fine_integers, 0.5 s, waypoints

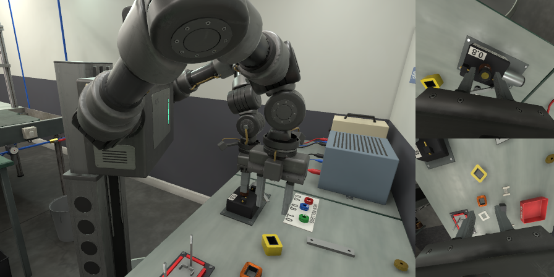R 455 -308 183, 0 1 -100, 90 -43 0, 44. L 423 -56 89, 0 0 -100, 25 97 0, 41. Base. Camera 340 -759 466, -6 95 -30, 100 8 4
45534,-30833,18297,-26549,-16752,-93,4402,42282,-5602,8878,-3906,-31148,-64,4144,0,0,0

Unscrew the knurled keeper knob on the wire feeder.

45514,-30848,18271,-26550,-16750,-90,4402,42247,-5591,8841,-21265,-23143,16,4144,8,0,2
